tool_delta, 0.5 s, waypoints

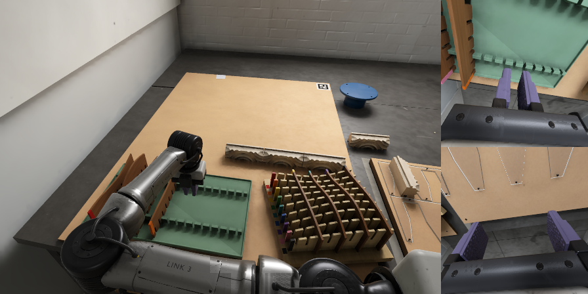R 803 535 359, 0 100 0, 98 0 -20, 94. L -97 608 527, 1 100 0, 99 -1 -15, 15. Camera 756, 0 64 77, 100 1 0

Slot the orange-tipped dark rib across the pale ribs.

R500500500 L484393538501500505500
